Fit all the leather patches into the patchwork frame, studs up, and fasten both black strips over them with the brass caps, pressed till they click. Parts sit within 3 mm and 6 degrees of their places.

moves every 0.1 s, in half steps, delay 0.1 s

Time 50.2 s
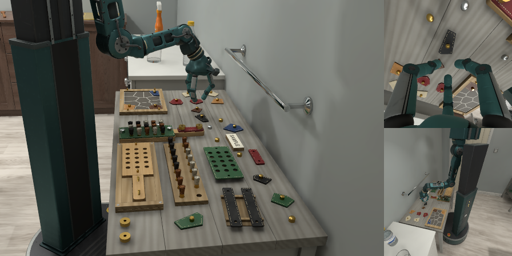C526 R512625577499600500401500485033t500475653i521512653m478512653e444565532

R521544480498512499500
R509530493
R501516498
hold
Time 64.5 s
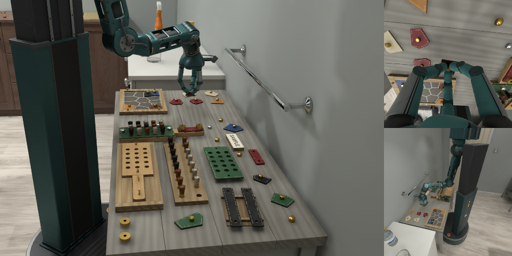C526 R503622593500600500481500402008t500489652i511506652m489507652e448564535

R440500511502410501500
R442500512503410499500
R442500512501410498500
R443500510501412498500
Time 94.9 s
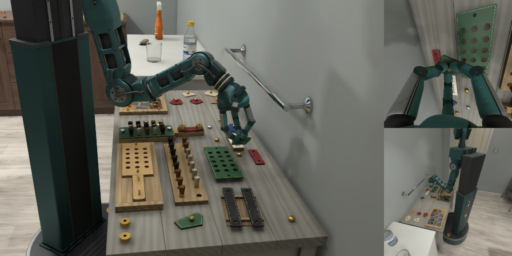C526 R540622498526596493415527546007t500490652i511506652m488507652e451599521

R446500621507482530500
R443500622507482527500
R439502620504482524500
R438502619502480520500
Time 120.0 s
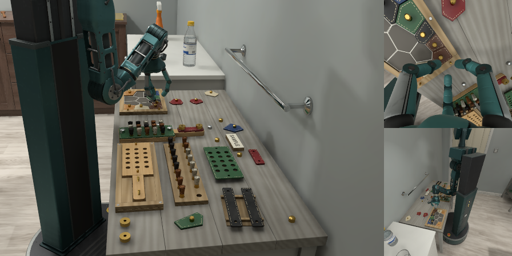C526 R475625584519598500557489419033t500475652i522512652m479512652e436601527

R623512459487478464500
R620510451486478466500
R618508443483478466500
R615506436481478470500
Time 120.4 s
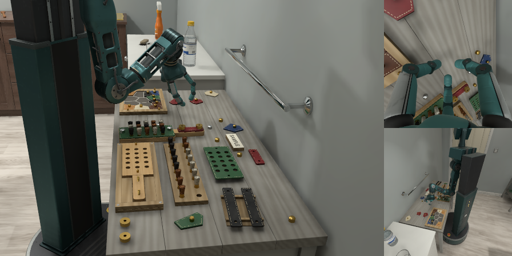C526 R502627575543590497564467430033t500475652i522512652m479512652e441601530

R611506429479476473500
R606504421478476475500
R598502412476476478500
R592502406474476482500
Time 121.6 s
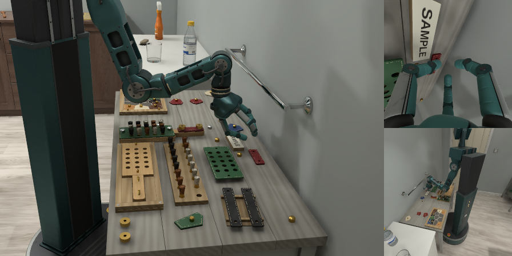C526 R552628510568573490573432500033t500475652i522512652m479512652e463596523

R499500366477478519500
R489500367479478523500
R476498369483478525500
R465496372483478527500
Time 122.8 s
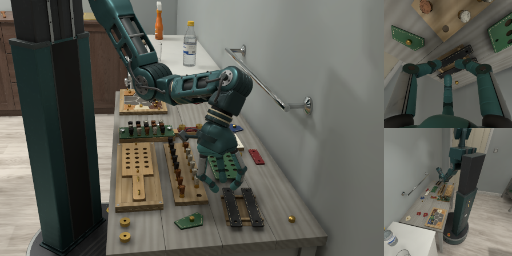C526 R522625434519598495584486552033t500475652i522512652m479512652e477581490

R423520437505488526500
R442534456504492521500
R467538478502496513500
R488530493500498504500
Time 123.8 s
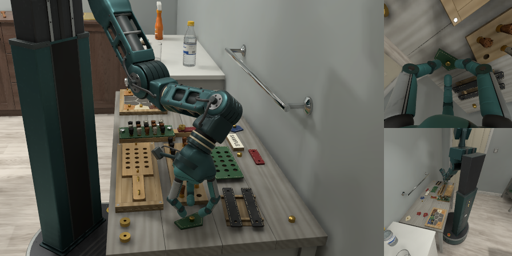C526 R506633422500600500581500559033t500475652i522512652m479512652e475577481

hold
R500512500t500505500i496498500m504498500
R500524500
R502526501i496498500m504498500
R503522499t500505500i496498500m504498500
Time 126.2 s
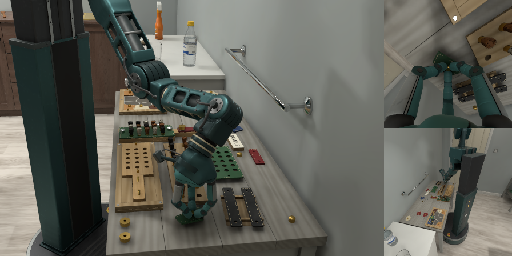C526 R507634422501600499581499559007t500488652i511506652m490506652e475577481

R580456557490516470500
R594480573491520464500t500505498i493497497m507497497
R595496583493520461500i493497497m507497497
R592504591494522459500i493497497m507497497
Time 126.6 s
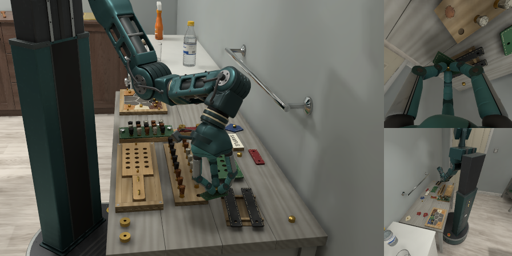C526 R522624433520598492585487550008t500488652i511506652m490506652e477581488

R587502597496524460500i493497496m507497496
R578500603499524462500i492497496m507498496
R569498610504522463500i492498496m507498496
R561498616507522465500i493498497m507498497
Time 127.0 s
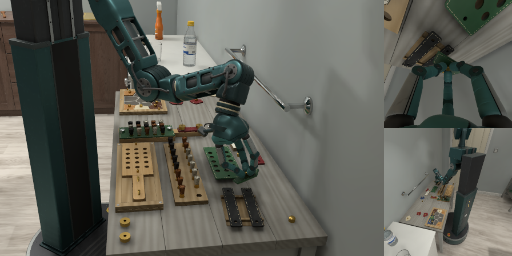C526 R543624456547586482585461535008t500488652i511506652m490506652e475588504

R553496618509524466500i493498497m507498497
R543494622512524468500i493498497m507498497
R534494626516524470500i492498496m508498496
R523494628518524474500i492498496m508498496
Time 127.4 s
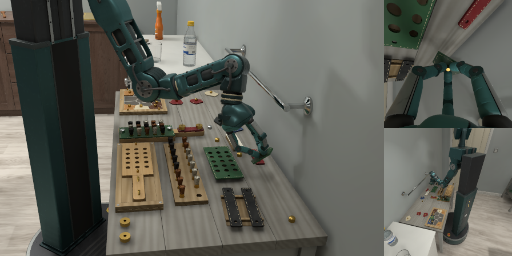C526 R553623478561576478579442520008t500488652i511506652m490506652e473591513

R513494629519526476500i492498496m508498496
R502494632521526480500i492498497m507498497
R495494632523526481500i492498497m507498497
R484494631525524485500i492498497m508498497
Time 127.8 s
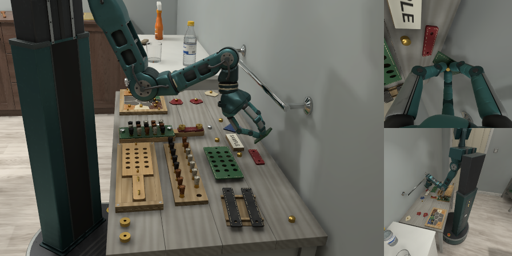C526 R557622506570567475569428497008t500488652i511506652m490506652e468594523

R474496629526524488500i492498496m508498496
R466496627527526493500i492498496m508498496
R458498624528526496500i492498496m508498496
R451500620529524499500i492498496m508499497
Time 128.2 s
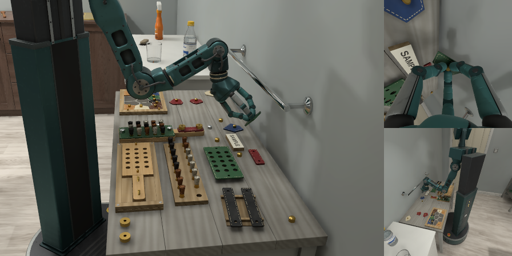C526 R552620534571566474559425471008t500488652i511506652m490506652e463596531

R443502618529524501500i492498496m508499497
R436502613528524503500i492499496m508499497
R431502610529524506500i492499496m508499496
R424504606529524510500i492499496m508499496
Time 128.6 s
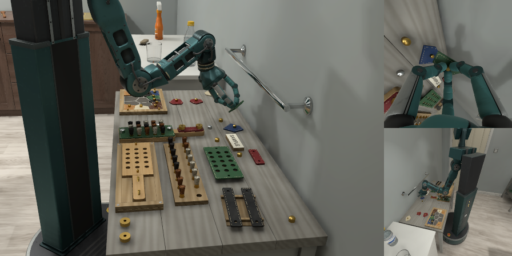C526 R538621562565572476551435444008t500488652i511506652m490506652e457597538

R422504602528524512500i492499496m508499496
R416504597527524514500i492499497m508499497
R411504593526522515500i492499497m508499497
R405504588526522518500i492499497m508499497
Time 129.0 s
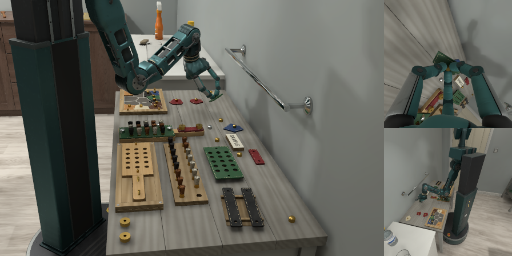C526 R523622582556580479545450426008t500488652i511506652m490506652e454597542

R403504584525522520500i492499496m508499496
R399504579522522522500i492499496m508499496
R395502574521520524500i491499496m508499496
R390502569521520524500i492499497m508499497
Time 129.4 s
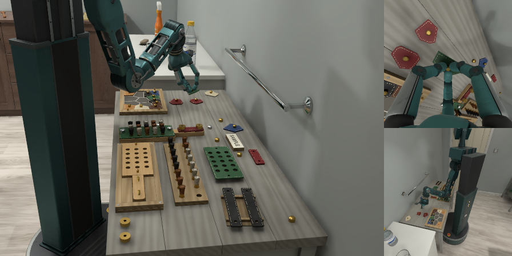C526 R501623600541590486537470412008t500488652i511506652m490506652e450597546

R387500563518520525500i492499497m508499497
R384500556516520528500t500506497i492499497m508499497
R382500553514518527500i492499496m508499496
R382504545511518528500i492499496m508499496
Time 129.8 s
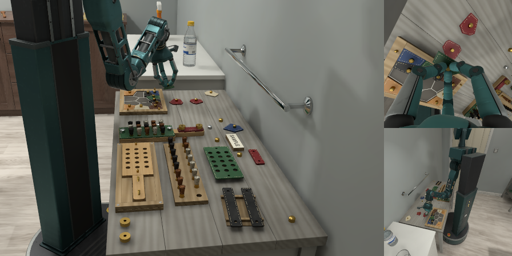C526 R477623614522597494528487405008t500488652i511506652m490506652e445597548

R387514537511518528500i491499496m508499496
R412532526507514523500i492499497m508499497
R440546515504508516500i492499497m508499497
R468544506502504508500i492499497m508499497
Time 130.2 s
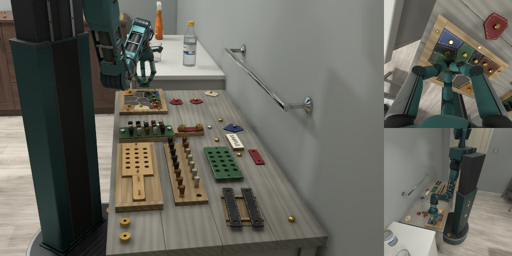C526 R453627622504600499517498402008t500488652i511506652m490506652e440598548

R490532501i491499496m508499496
R500516500i491499496m508499496
Ri491499496m508499496
Ri491499497m508499497
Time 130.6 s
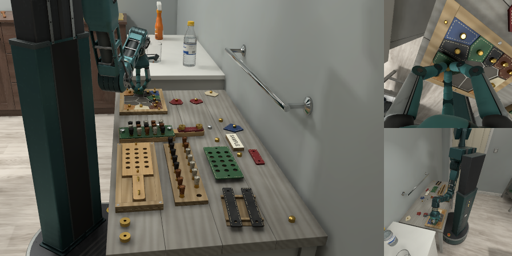C526 R449634623500600500516500401008t500488652i511506652m490506652e439598545

R501500498i492499496m508499497
Ri492499496m508499497
R500500500i492499496m508499496
Ri492499496m508499496
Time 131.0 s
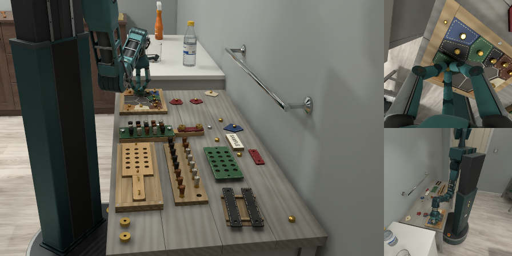C526 R449634623500600500516500401008t500488652i511506652m490506652e439599545

Ri492499497m508499497
Ri492499497m508499497
Ri492499497m508499497
Ri491499496m508499496
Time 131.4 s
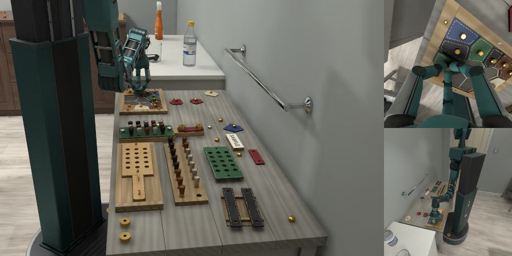C526 R449634623500600500516500401008t500488652i511506652m490506652e439599545

R499500497i491499496m508499496
R499502497500498500500i491499496m508499496
R499504497i491499497m508499497
R500506496500498500500i492499497m508499497
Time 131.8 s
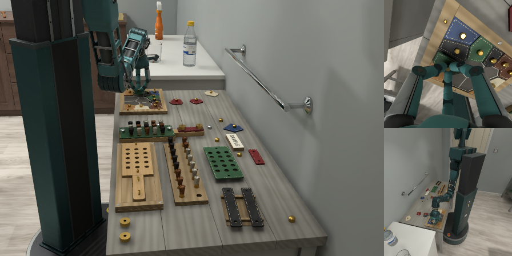C526 R449634623500600500516500401008t500488652i511506652m490506652e439599545

R499506497i492499497m508499497
R500508500i491499496m508499496
R500508500i491499496m508499496
R500508500i491499496m508499496
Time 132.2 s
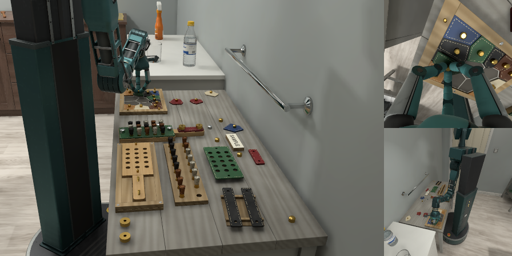C526 R449635623500600500517500401008t500488652i511506652m490506652e439599544

R501506503i492499496m508499496
R500504504i492499497m508499497
R501502505i492499497m508499497
R501502505i492499497m508499497
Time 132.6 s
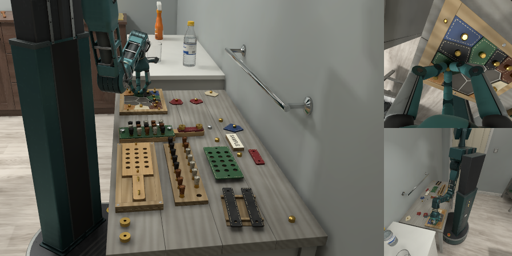C526 R449637623500600500517500401008t500488652i511506652m490506652e439599544

Ri491499496m508499496
Ri493500497m509499497
Ri492499496m509499496
Ri492499497m508499497
Ri491499496m507500497
Ri491499496m507500497
Rt500504498i493499497m506500498
R499500502t500501499i498500499m502500499
R499498502t500499500i501500500m499500500
Rt500499500i501501500m499501500
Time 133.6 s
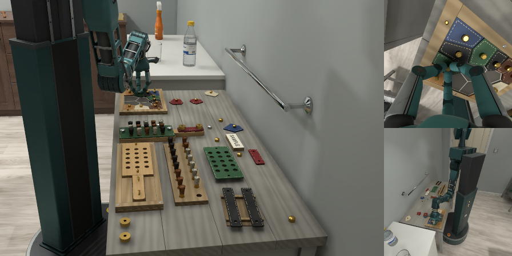C526 R449637624500600500517500401009t500488652i511507652m489506652e439599545

R499498502t500498500i502501500m498501500
R500494500t500497500i502501500m498501500
R500490500t500494500i505503500m495503500
R500484500t500490500i508505500m492505500
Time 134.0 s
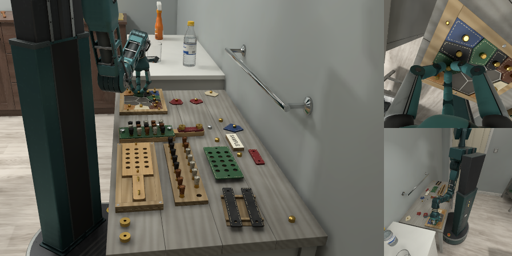C526 R449636624500600500517500401014t500485652i514508652m487508652e439599545

R503474499
R517454503
R537440508t500497500
R574448517
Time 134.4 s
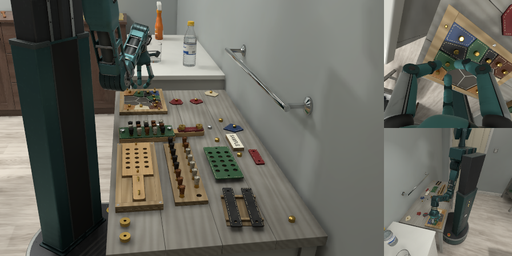C526 R451628624500600500517500401031t500476652i521512652m480512652e440598547

R607468525
R628486528
R634496529500498500500
R634500529
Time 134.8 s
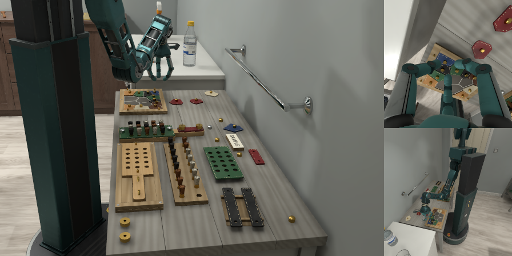C526 R478623630500600500518500402033t500475652i521512652m479512652e453591560

R631500530501500498500
R631498530504500493500
R631500530507500488500
R628506528509500482500
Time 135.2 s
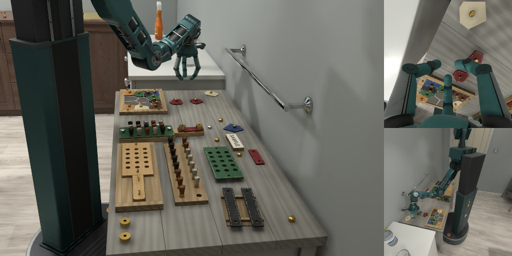C526 R503622636502600501518501402033t500475652i521512652m479512652e465584566

R618516525510500480500
R591534520509500482500
R559548515506500487500
R529546506502500492500
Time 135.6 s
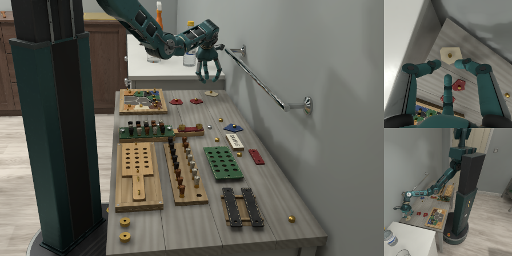C526 R525627641513599506518504402033t500475652i521512652m479512652e476575571

R510534503
R501518503
R499506502501500498500
hold
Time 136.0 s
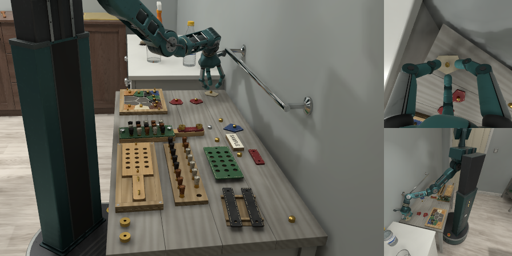C526 R528633642516599507518504402033t500475652i521512652m479512652e478573572

R498500499
hold
hold
hold
R500508500496492502500t500504500i496498500m504498500
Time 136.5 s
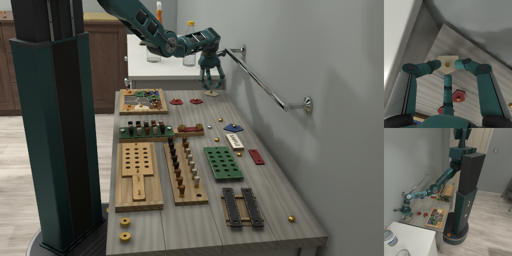C526 R528633642516598507518504402033t500475652i521512652m479512652e477573572

R499518502492486505500
R501522503492490505500
R502522501492496505500t500504500i496498500m504498500
R500518500i496498500m504498500
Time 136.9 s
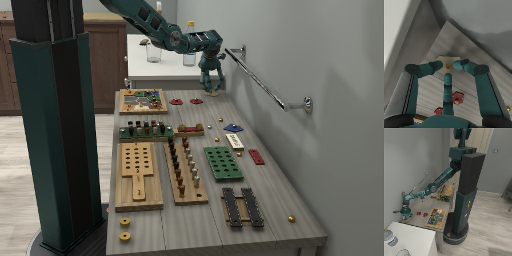C526 R528637642513599503525500403025t500479652i518510652m483510652e480568574

R498510499t500504500i496498500m504498500
Rt500504500i496498500m504498500
R500502500i496498500m503498500
Rt500504500i496498500m504498500
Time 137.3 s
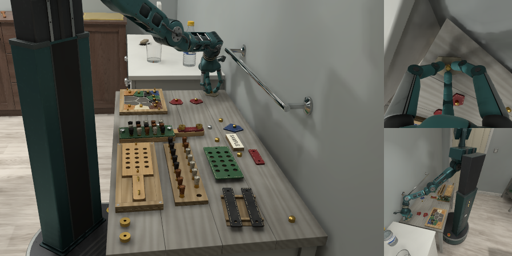C526 R528639642512599502525499403015t500484652i514508652m487507652e482565576

R500502500t500504500i496498500
R494502499500500504500t500504501i496497500m503498501
R486502496499500506500t500504501i500500499m499501501
R475502494497500512500t500502499i495497498m503499499
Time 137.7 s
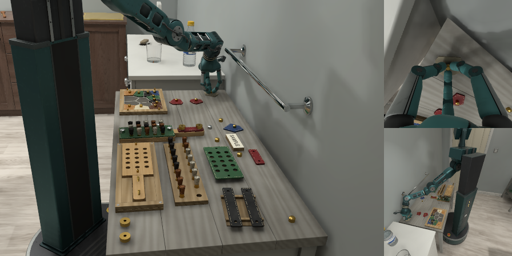C526 R527639642510599502525499403009t500487653i512507653m490506653e482564576

R468504495498500515500t500505496i491495494m508496495
R471504494496500514500t500508495i486492492m513493492
R479504497498500511500t500508495
Rm511494493
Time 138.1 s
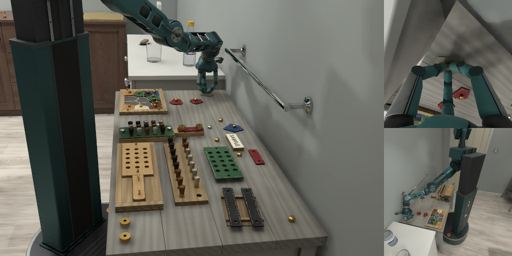C526 R521639641501600500525500403007t500488652i511506652m491505652e482565576

R497502498
hold
hold
Rt500506497i491495495m508496495
R498500499t500502499i497498498m503499498
